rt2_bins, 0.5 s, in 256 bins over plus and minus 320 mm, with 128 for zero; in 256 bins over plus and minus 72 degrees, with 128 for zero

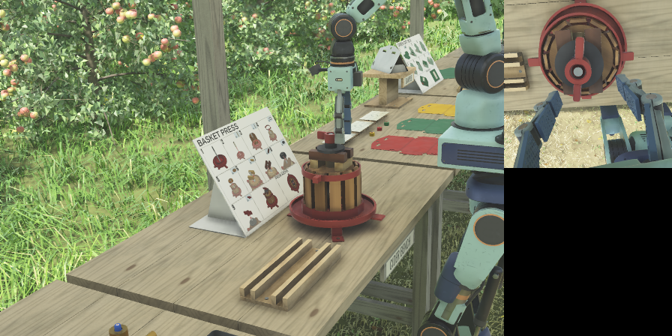R 340 217 1063, 1 0 -100, 20 -98 0, 84. Base. Camera -308 1741 1509, 50 -81 -31, -86 -51 -6

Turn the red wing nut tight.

0 139 132 129 128 128 128 141 128 128 128
